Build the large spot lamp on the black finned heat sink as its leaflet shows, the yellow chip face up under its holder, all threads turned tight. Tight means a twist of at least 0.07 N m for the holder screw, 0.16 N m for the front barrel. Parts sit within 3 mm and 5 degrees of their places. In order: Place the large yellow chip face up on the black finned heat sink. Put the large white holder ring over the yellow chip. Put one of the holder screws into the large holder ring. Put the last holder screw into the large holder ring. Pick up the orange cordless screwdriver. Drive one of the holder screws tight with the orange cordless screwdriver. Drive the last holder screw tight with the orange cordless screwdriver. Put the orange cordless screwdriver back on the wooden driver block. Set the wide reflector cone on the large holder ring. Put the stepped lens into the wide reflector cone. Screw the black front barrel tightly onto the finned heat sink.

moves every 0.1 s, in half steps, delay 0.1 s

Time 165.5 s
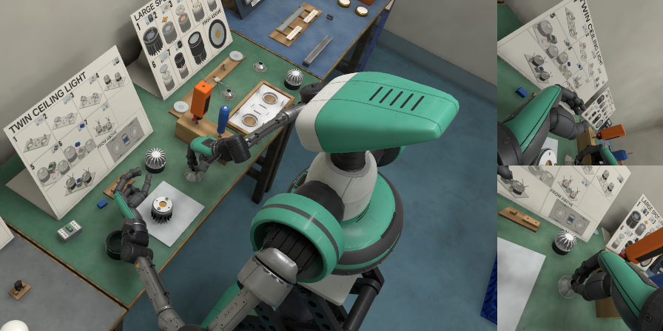C550 R518834521494600506431491572001t516538624i524553626m506554625r490541566l479539559e601790559 L482812489542480588588484455018t515470624i524437625m506437625r490460566l479461560e524794366

R500488500t499493500i500511500m500509500
R500476500t500487500i501518501m500515500
R500468500t500483500i500518500m500517500
R500466500t500484500i499515500m500515501
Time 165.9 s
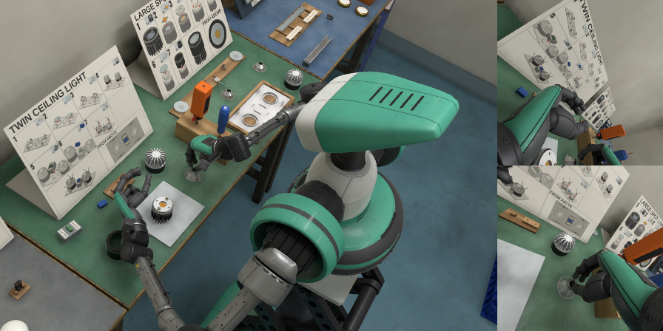C550 R518832521494600506431491572013t515533625i524561626m506561625r490541566l479539559e601789559 L482812489542480588588484455018t515470624i524437625m506437625r490460566l479461560e524794366

R502476499m500509500
hold
hold
Rm500501500
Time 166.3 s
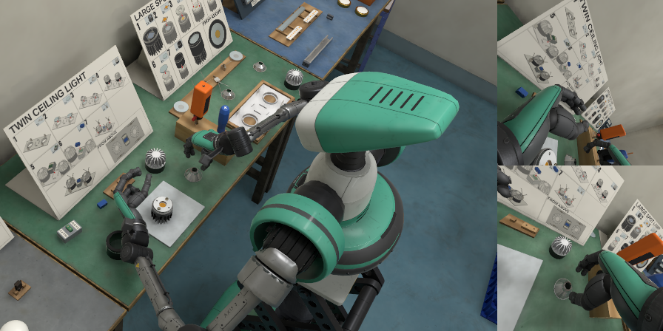C550 R518827521494600506431491572043t515518625i523576626m506576625r490541566l479539559e600788559 L482812489542480588588484455018t515470624i524437625m506437625r490460566l479461560e524794366

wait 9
R498508501
R498520501
R498536501
R498544501
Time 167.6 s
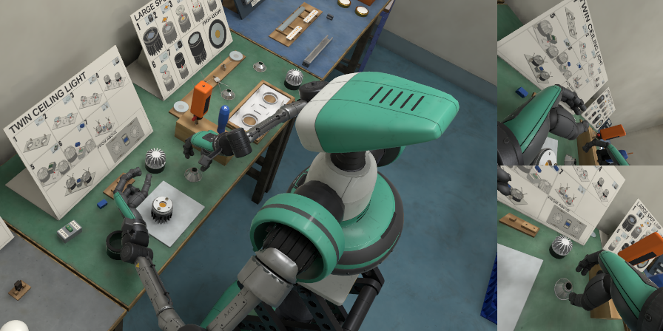C550 R518829521494600506431491572044t515517625i523576626m506576625r490541566l479539559e601789559 L482812489542480588588484455018t515470624i524437625m506437625r490460566l479461560e524794366

R498542501
R498534501e503504498
R500524500
R500516500
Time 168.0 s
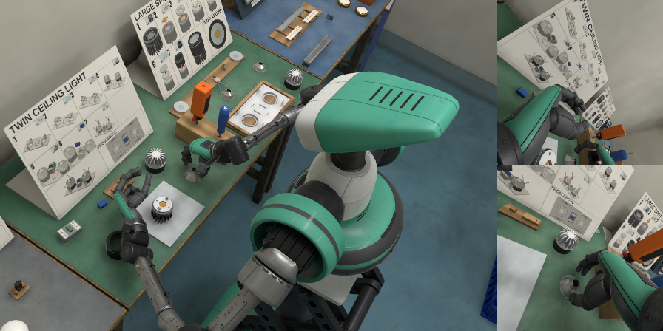C550 R517837522494600506431491572044t515517625i523576626m506576625r490541566l479539559e602791558 L482812489542480588588484455018t515470624i524437625m506437625r490460566l479461560e524794366

hold
R500502500
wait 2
Rt500506500i500494500m500495500
hold
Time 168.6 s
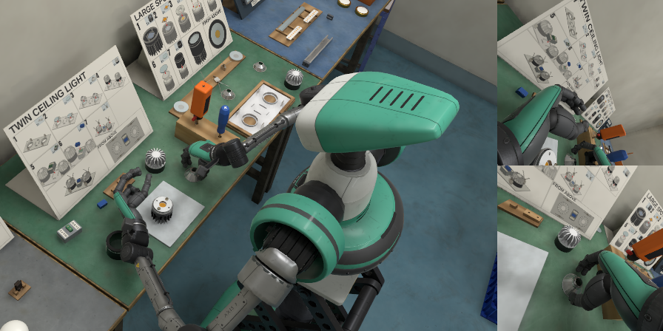C550 R517840522494600506431491572044t515517625i523576626m506576625r490541566l479539559e602791558 L482812489542480588588484455018t515470624i524437625m506437625r490460566l479461560e524794366

Rt500505500i500494500m500495500
Rt500505500i500494500m500495500
Rt500504500i500494500m500495500
Rt500505500i500494500m500495500
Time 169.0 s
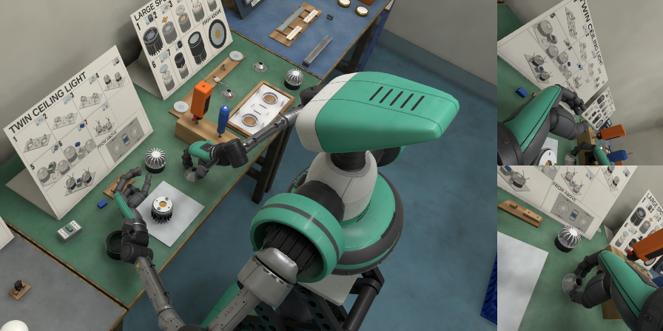C550 R517840522494600506431491572031t515523625i523569626m506570625r490541566l479539559e602791558 L482812489542480588588484455018t515470624i524437625m506437625r490460566l479461560e524794366

Rt500505500i500494500m500495500
Rt500500499i500499499m500495500
Rt501504499i500497499m500499499
Rt501506499r500500498l500500498
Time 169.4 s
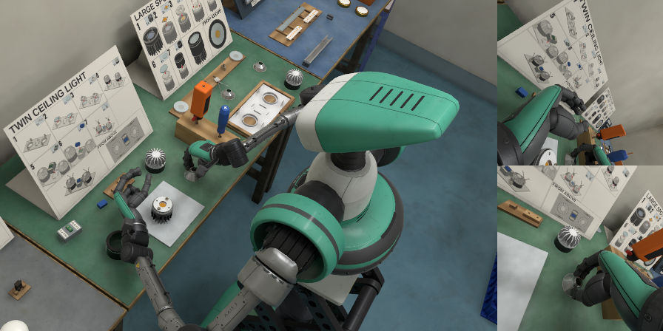C550 R517839522494600506431491572024t515526625i524564626m506565626r490541566l479539559e602791558 L482812489542480588588484455018t515470624i524437625m506437625r490460566l479461560e524794366

Rm500499499r500500497
Rt500504499i500497499l500500497
Rr500500497
Rr500501498l500501498
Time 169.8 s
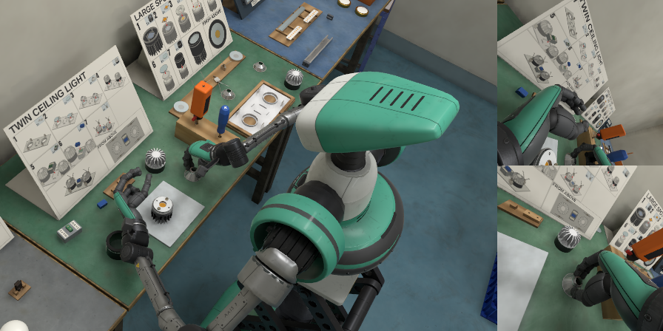C550 R517839522494600506431491572022t515527624i524563625m507566625r490540563l479539557e602791558 L482812489542480588588484455018t515470624i524437625m506437625r490460566l479461560e524794366

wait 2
R500498500
hold
R500496500
hold
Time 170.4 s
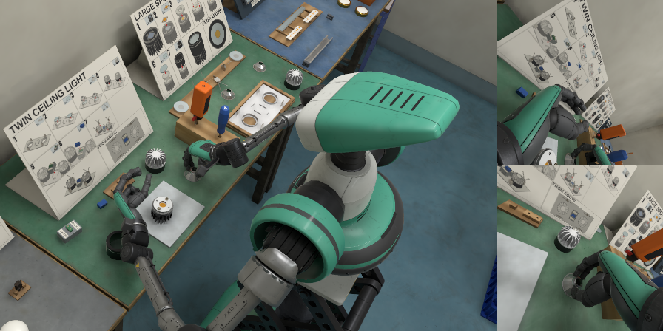C550 R517839522494600506431491572021t515528624i524562625m507565625r490541561l478540555e602791558 L482812489542480588588484455018t515470624i524437625m506437625r490460566l479461560e524794366

R500496500
R500496500t501503500r500500499
R500494500
R500492500i499497500
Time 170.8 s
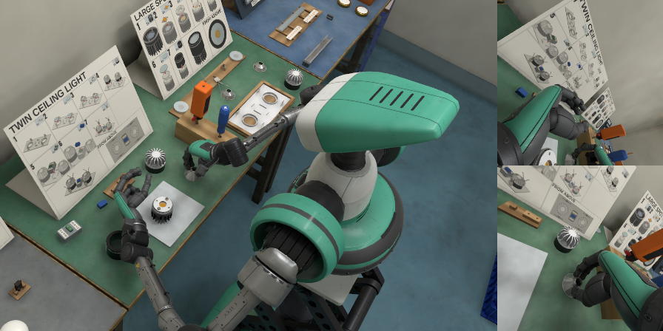C550 R517839522494600506431491572020t515529624i524562625m506565625r490541561l478540555e602791558 L482812489542480588588484455018t515470624i524437625m506437625r490460566l479461560e524794366

R500488500m500499500
R500484500t500503499
R500480500t500504499i500497499m500498500
R500482500i500496499
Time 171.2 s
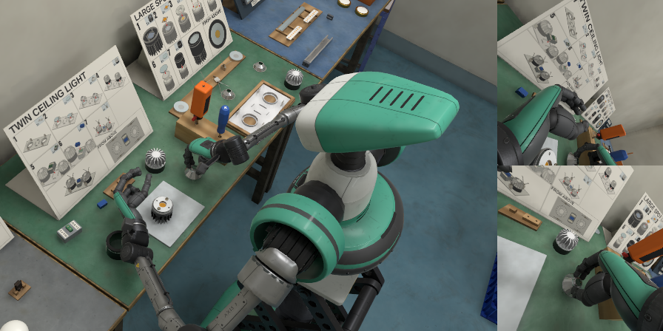C550 R517836522494600506431491572019t515529624i524561626m506564625r490541560l478540555e602791558 L482812489542480588588484455018t515470624i524437625m506437625r490460566l479461560e524794366

hold
R502496499i499497499
hold
hold
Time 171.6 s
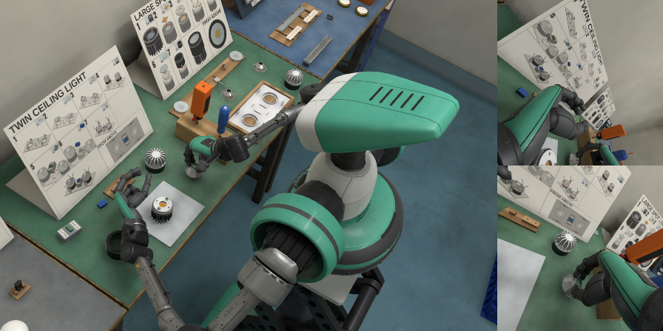C550 R517834521494600506431491572018t515529624i524561625m507564625r490541560l478540555e601790558 L482812489542480588588484455018t515470624i524437625m506437625r490460566l479461560e524794366

R500492500500502500500
R498482501498504504500
R497468500494508512500
R497458500490514520500
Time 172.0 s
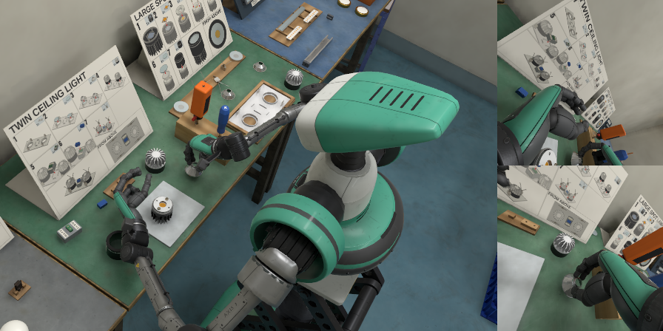C550 R517832521492600505433491573018t515529624i524561625m506564625r490541560l478540555e601790558 L482812489542480588588484455018t515470624i524437625m506437625r490460566l479461560e524794366

R498450497484522529500e512498506
R495446496477528536500
R492444496472532540500
R492444496469532539500
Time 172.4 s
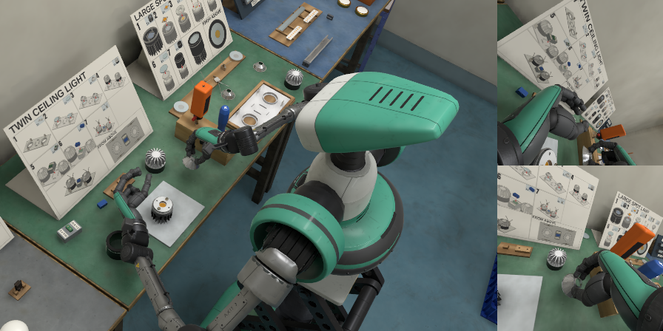C550 R515821520471595496448488585018t515529624i524561625m506564625r490541560l478540555e604790559 L482812489542480588588484455018t515470624i524437625m506437625r490460566l479461560e524794366

R492446496466532539500
R491448494464530539500
R483458490461528538500e513518488
R474470484459526539500e508522484
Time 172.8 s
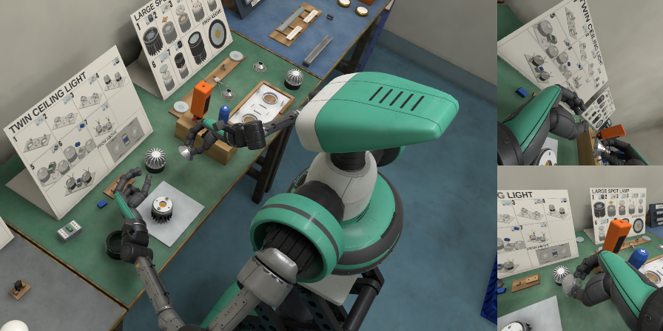C550 R512810519443581484470498596018t515529624i524561625m506564625r490541560l478540555e608793558 L482812489542480588588484455018t515470624i524437625m506437625r490460566l479461560e524794366

R463484480458524538500e502528476
R456498477456522534500e501536467
R452502475453518534500e501536464
R452506475453516534500e500536463
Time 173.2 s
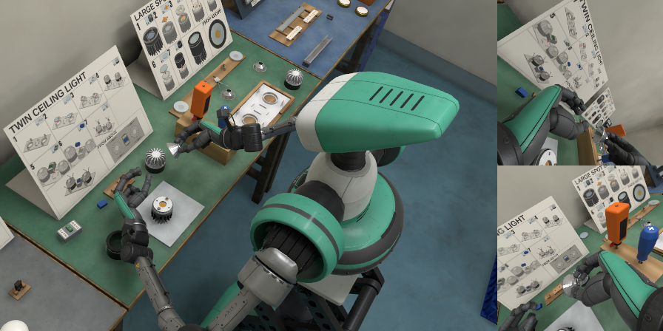C550 R504806515421556474484522596018t515529624i524561625m506564625r490541560l478540555e609799553 L482812489542480588588484455018t515470624i524437625m506437625r490460566l479461560e524794366

R454508477459512529500e497534462
R456508480468510523500e497534458
R467506485481506514500e498528460
R477504489490502507500e498522467
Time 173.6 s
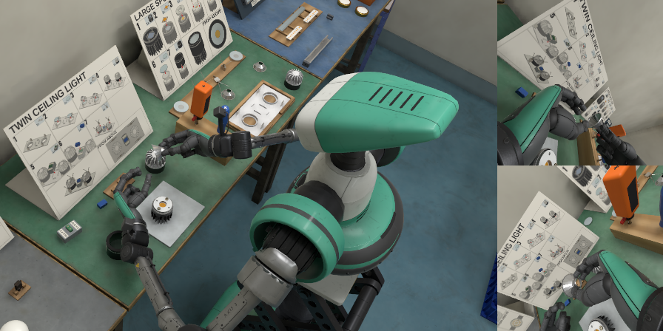C550 R494807510410532470486544589018t515529624i524561625m506564625r490541560l478540555e608806545 L482812489542480588588484455018t515470624i524437625m506437625r490460566l479461560e524794366

hold
R497500500498500501500
R500500500
hold
Rt502504499m500498499
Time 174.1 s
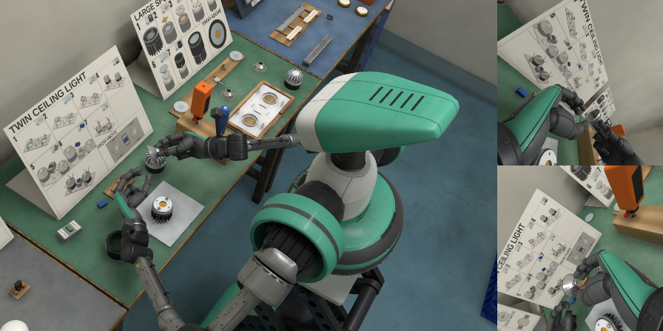C550 R492807509410530469485546588018t515529624i524561625m507564625r490541560l478540555e608809541 L482812489542480588588484455018t515470624i524437625m506437625r490460566l479461560e524794366

hold
hold
L506498508500502500500
L511498519
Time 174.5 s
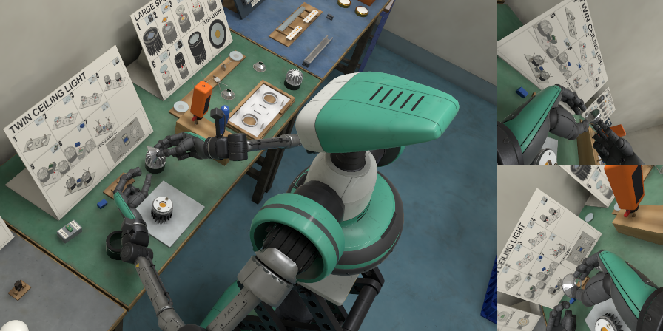C550 R492808509410530469485546588018t516529624i524561625m507563625r490541560l478540555e608809541 L482812489542480588588484455018t515470624i524437625m506437625r490460566l479461560e524794366

L517498530501504502500
L517496534500504503500
L517494534498504501500
L517494530
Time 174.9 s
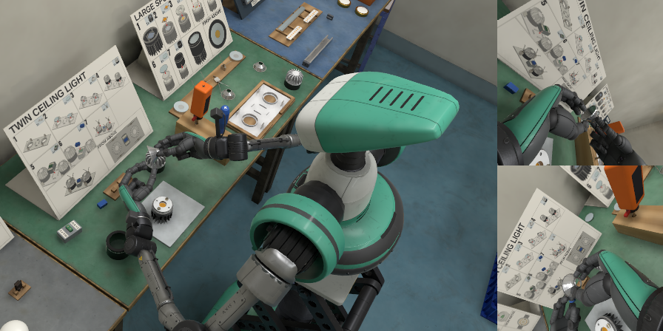C550 R492808509410530469485546588018t516529624i524561625m507563625r490541560l478540555e608809541 L486811495545481587586485452018t515470624i524437625m506437625r490460566l479461560e523796369

Rt500504499 L514496522
L509496516
L503496508
L502498503
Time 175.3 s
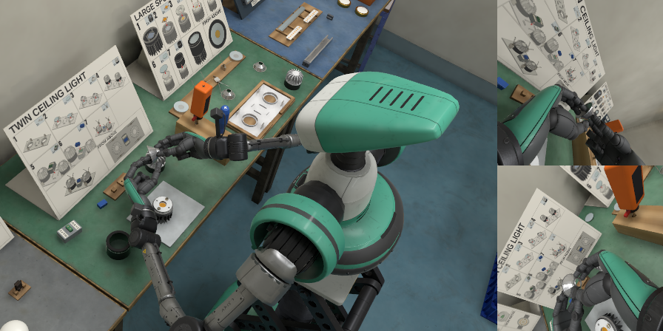C550 R492808509410530469485546588019t515529624i524561625m507563625r490541560l478540555e608809541 L488811499545481587586484452018t515470624i524437625m506437625r490460566l479461560e522797372

hold
hold
Lt500497500i500503500m500503500
Lt500495500i500505500m500505500
Lt500495500i500505500m500505500
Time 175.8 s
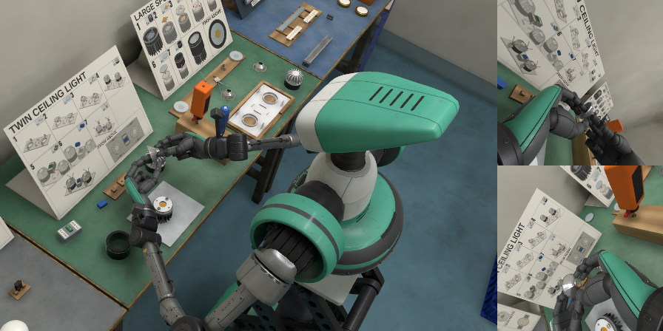C550 R492808509410530469485546588019t515529624i524561625m507563625r490541560l478540555e608809541 L488810499545481587586484452015t515468624i524438626m506438625r490460566l479461560e522797372

Lt500495500i500506500m500505500
Lt500496500i500506500m500505500
Lt500496500i500506500m500505500
Lt500496500i500505500m500506500
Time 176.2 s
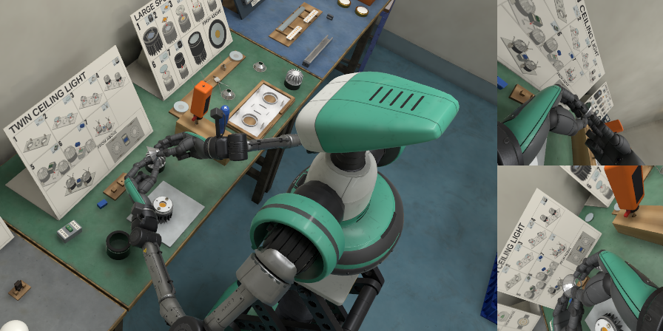C550 R492808509410530469485546588018t515529624i524561625m507563625r490541560l478540555e608809541 L488811499545481587586484452002t515462624i524445626m506445626r490460566l479461560e522797372

Lt500499499i500502499m500501499
Lt501494498i499503498m500502498r500500498l500500499
Lt501490496i499503498m500503497r500500497l501500497
Lt501491497
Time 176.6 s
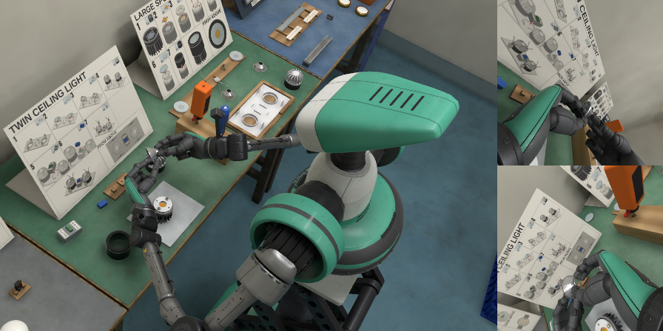C550 R492808509410530469485546588016t516530624i523560625m507562624r490541560l478540555e608809541 L488811499545481587586484452000t515461624i524448625m506446625r490460565l479461559e522797372

Rt499502500 Lt500495498i500502499m500502499r500500497l501500497
Lt500496499r500500497
Ll500500498
Lr500499498l500499498
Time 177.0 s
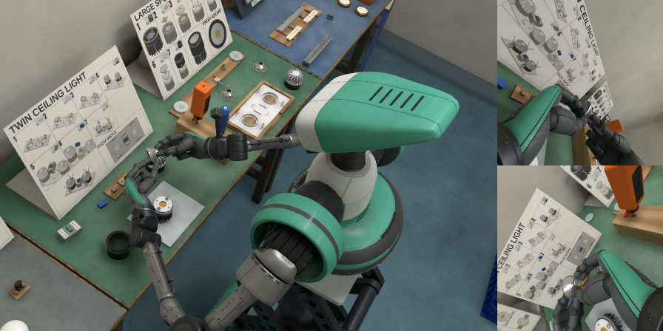C550 R492807509410530469485546588015t515530624i523559625m506562624r490541560l478540555e608809541 L488811499545481587586484452000t515461624i524448625m507446625r491460562l479461556e522797372

Ri500499500
Rt500501500
Rt500499500i500501500m500501500 Lt501495498r499499499l500499499
Rt500498500i500502500m500502500
Rt500498500i500503500m500503500
Rt500497500i500503500m500503500
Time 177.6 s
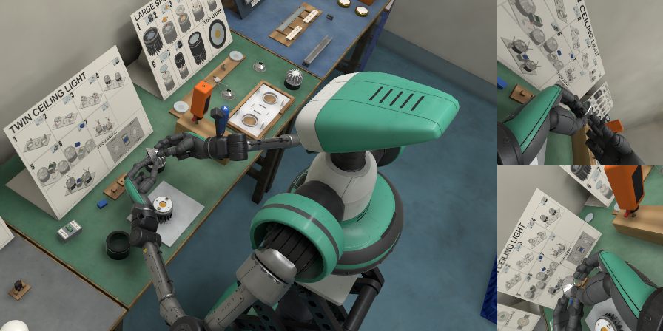C550 R492807509410530469485546588017t515529624i523560625m507563624r490541560l478540555e608809541 L488811499545481587586484452000t515461624i524448625m507446625r490459559l479459553e522797372

Rt500494500i500507500m500506500r500500501l500500501
Rt500489500i500513500m500511500r500500502l500499502
Rt500485500i500517500m500515501r500499503l501499503
Rt500483500i500519500m500517501r500499503l501499503
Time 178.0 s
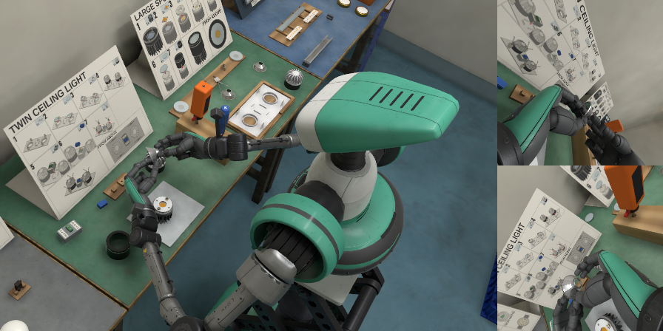C550 R492808509410530469485546588032t515523624i523568625m507570624r490541561l478540556e608809541 L488811499545481587586484452000t515461624i524448625m507446625r490459559l479459553e522797372

Rt500482500i500518500m500518500r500499503
Rt500487500i500514500m500513500r500500502
Rl500500501
Rr500500501
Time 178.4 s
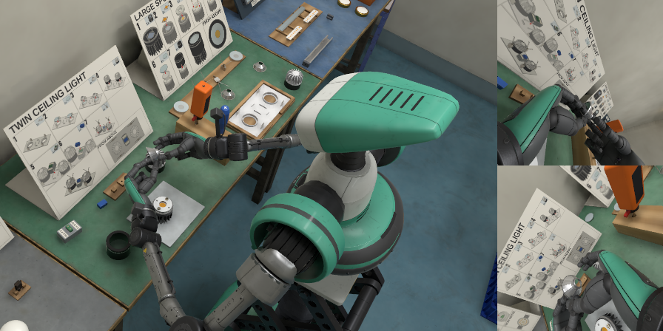C550 R492808509410530469485546588075t515502624i523592625m507592625r490540565l479539559e608809541 L488811499545481587586484452000t515461624i524448625m507446625r490459559l479459553e522797372

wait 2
R503498500
R510496503
R519494506e521508495 L499500498
R531492509503498500500e534512493 L496500498
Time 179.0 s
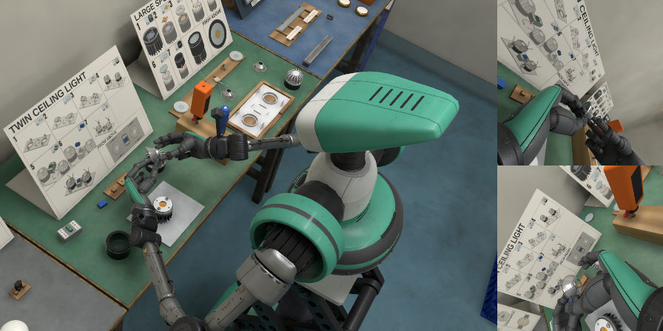C550 R492807509410530469485546588080t515499624i523594625m507594625r490540566l479539560e608809541 L488811499545481587586484452000t515461624i524448625m507446625r490459559l479459553e522797372

R540492508507494500500e540506504 L492502496500500503500
R542502497516488496500e536494516 L490502490498498511500
R535512484524482495500e528488522 L493500483495494524500
R528522470531476495500e522484524 L500496476491492539500
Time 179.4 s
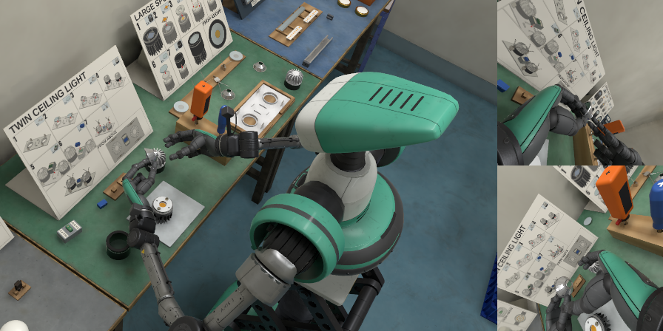C550 R500806510412533467482541589080t515499624i523594625m507594625r490540566l479539560e616810542 L487811498546483587587487452000t515461624i524448625m507446625r490459559l479459553e522797372

R524530461535470494500 L511494470489490550500
R522532459536466496500 L517492468486492559500
R522534459535464497500 L519492469486494562500
R521532460530462498500 L518492470484496563500t501494499m499503499r500499499
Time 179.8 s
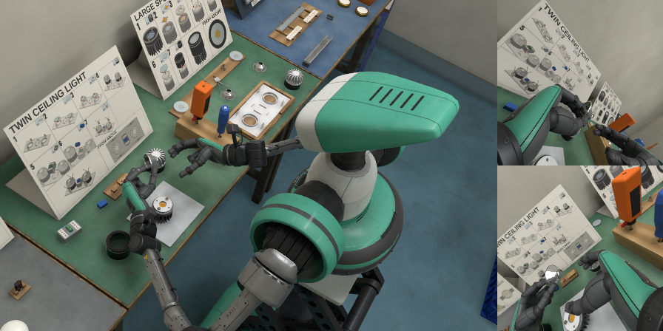C550 R505813502421545459465521591080t515499624i523594625m507594625r490540566l479539560e619807546 L488811493542504591590513458000t515461624i524448625m507446625r490459559l479459553e526797366

R516534461529462499500 L521494470484498563500t501493498l500500499
R510538466523468498500e503486518 L519496472481502563500m500504498r500499498
R505542469517476500500e499492508 L519500472481504563500i499503499m500504498
R498536480508486501500 L518506474481508563500t501493498r500499498l500499499
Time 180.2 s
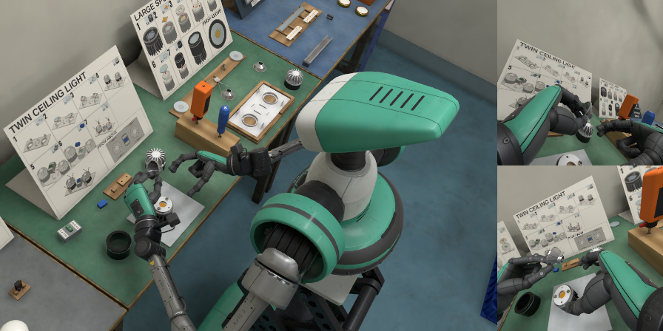C550 R509820494433555451443503582080t515499624i523594625m507594625r490540566l479539560e621804550 L491811486532532589577546455000t516460624i524447625m506446625r490458558l478459553e531793359

R495526486503494500500 L518512474480510561500
R495514494 L518512474477512561500
L520512476476514559500l500500499
L520514476475516558500
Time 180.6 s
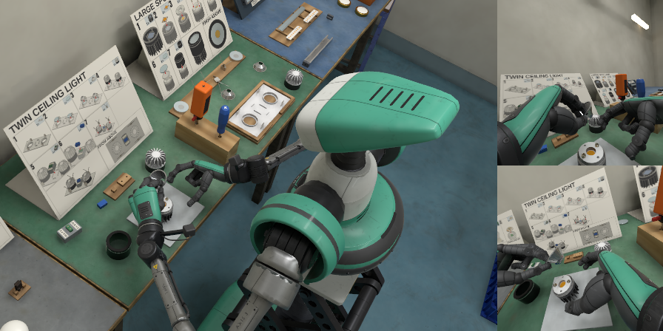C550 R508826491436557449438500578080t515499624i523594625m507594625r490540566l479539560e621804549 L494814481518556581548567443000t516460624i524447625m506446625r490457557l478458552e531787354

L518516477473518554500
L516520481476516545500e485460486
L511522485481512536500e490474493
L507522490488508521500
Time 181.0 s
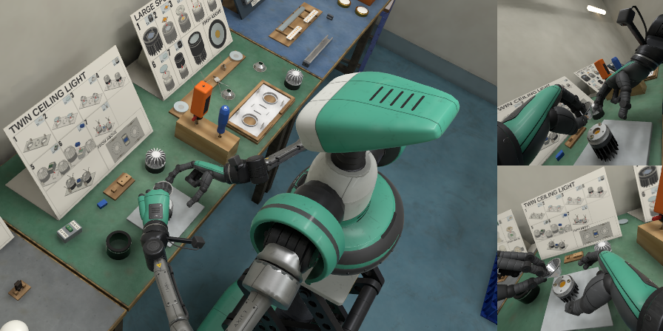C550 R508826491436557449438500578080t515499624i523594625m507594625r490540566l479539560e621804549 L497818475501573568514567427000t516460624i524447625m506446625r490457556l478458551e528778350

L504516495494504509500
hold
hold
L500500500
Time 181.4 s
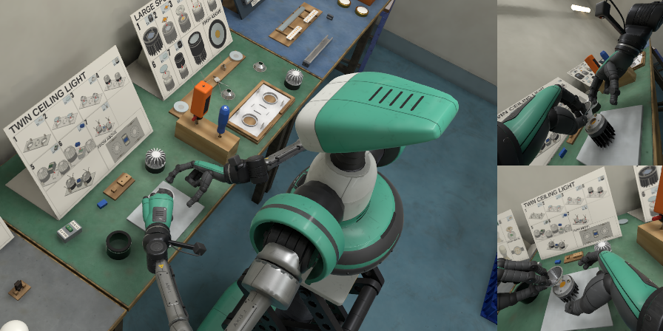C550 R508826491436557449438500578080t515499624i523594625m507594625r490540566l479539560e621805549 L498822474496577564505564424000t516460624i524447625m506446625r490457556l478458551e528777350

hold
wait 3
L499504506492500506500
L499508508487500509500
L497508507489500508500
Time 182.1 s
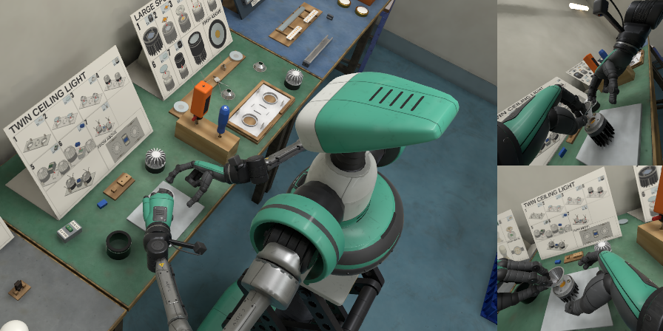C550 R508826491436557449438500578080t515499624i523594625m507594625r490540566l479539560e621805549 L498822475494578562503562422000t516460624i524447625m506446625r490457556l478458551e526776350

L500510503494500505500t500493497
hold
hold
hold
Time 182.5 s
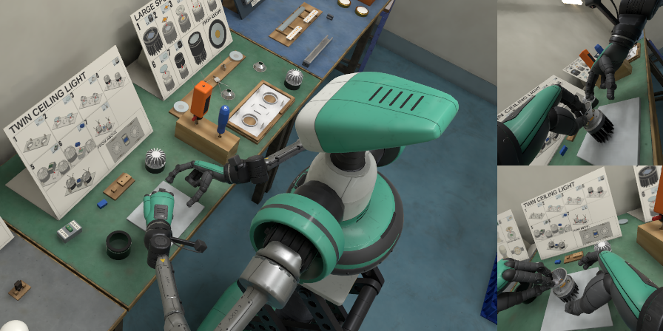C550 R508826491436557449438500578080t515499624i523594625m507594625r490540566l479539560e621805549 L497824475492581558502559419000t515460624i524447625m506446625r490457556l478458551e523773351

hold
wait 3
L501502502
L501504504
L500506503
